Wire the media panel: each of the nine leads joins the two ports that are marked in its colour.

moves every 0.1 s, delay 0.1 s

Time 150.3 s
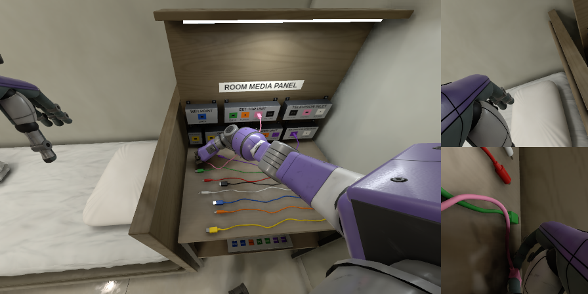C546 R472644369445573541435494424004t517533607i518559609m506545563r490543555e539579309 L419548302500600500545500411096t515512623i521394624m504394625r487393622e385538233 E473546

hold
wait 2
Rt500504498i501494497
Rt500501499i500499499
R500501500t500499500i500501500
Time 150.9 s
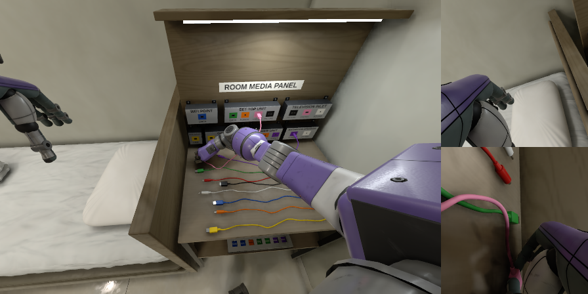C546 R472644369446573541435494424005t518533607i518559609m506545563r490543555e539579309 L419548302500600500545500411096t515512623i521394624m504394625r487393622e385538233 E473546

Rt500498500i500502500
Rt500497500i500502500
Rt500497500i500502500
Rt500494500i499508499m500499503r500499503
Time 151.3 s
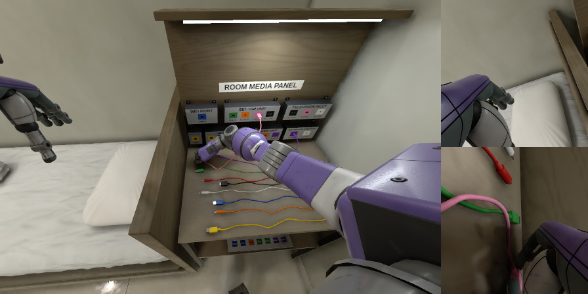C546 R472644369445573541435494424008t518530607i518562609m506545563r490543555e539578309 L419548302500600500545500411096t515512623i521394624m504394625r487393622e385538233 E473546

Rt499493501i499508499m500499507r500498506
Rt499495500i499506499m500498507r500497507
Rt500499500m500499507r500498506
Rm500500505r500500505
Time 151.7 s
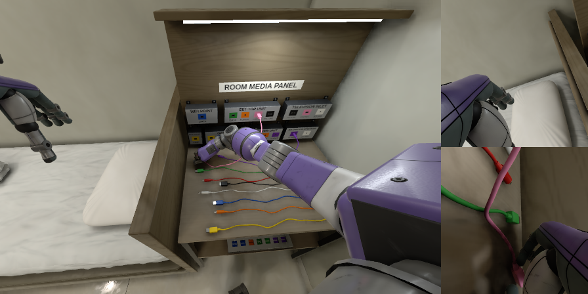C546 R472644369446573541435494424018t517524607i517570608m506543569r490541561e539578309 L419548302500600500545500411096t515512623i521394624m504394625r487393622e385538233 E473546

hold
Rm500501502
R500498500r500500501
R501494499
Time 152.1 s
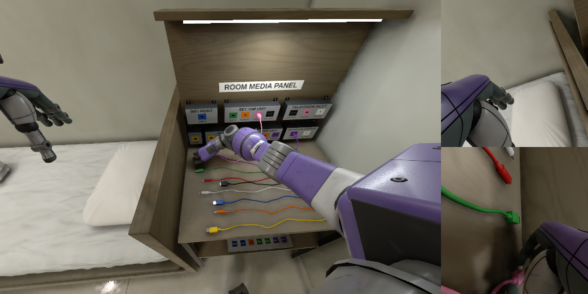C546 R472644369446573541435494424017t517524607i517570608m506543573r490541565e539578309 L419548302500600500545500411096t515512623i521394624m504394625r487393622e385538233 E473546

R502487499
R503482498
R504476497
R504478496
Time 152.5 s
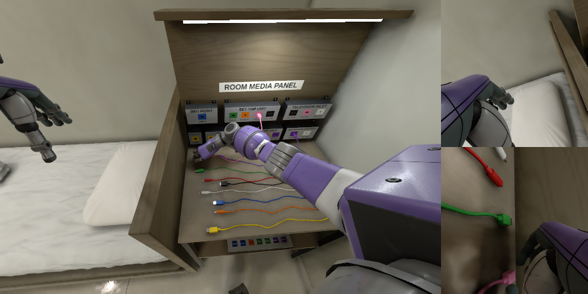C546 R473638368446573541435494424018t517524607i517570608m506544574r490540566e547579308 L419548302500600500545500411096t515512623i521394624m504394625r487393622e385538233 E473546

R503486497500500500500
hold
hold
R499498499495506501500t500501500i500499500
